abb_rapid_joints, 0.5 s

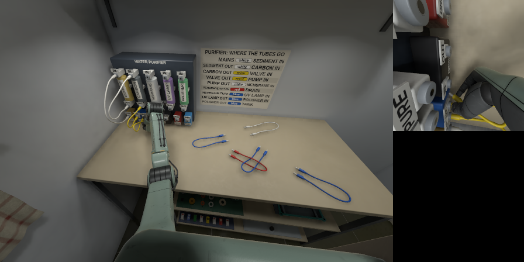R joints 71 51 64 21 -82 150, 445 -757 65, 78 -57 -25, -19 16 -97, 6, tips 19 42 149, 20 81 150, 8 53 90, -13 48 80. Torso joints 440. Base. Head -84 43. Camera 38 -83 626, 7 -73 -68, -100 -10 0
MoveAbsJ [70.7,51.5,63.6,21.5,-82.5,149.7], vmax, fine, tool0;
g_MoveTo 5.8;
Set_thumb [19.4,42.2,148.6];
Set_index [20.0,81.2,150.0];
Set_middle [8.4,52.9,89.8];
Set_ring [-13.4,48.2,79.7];
Set_torso [439.8];
Set_base [0.0,0.0,0.0];
Set_head [-84.4,42.9];

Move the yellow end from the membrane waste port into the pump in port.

g_MoveTo 0.0;
Set_thumb [20.0,50.7,146.3];
Set_index [21.5,71.2,148.6];
Set_middle [8.4,52.9,86.0];
Set_ring [-13.4,48.7,77.2];
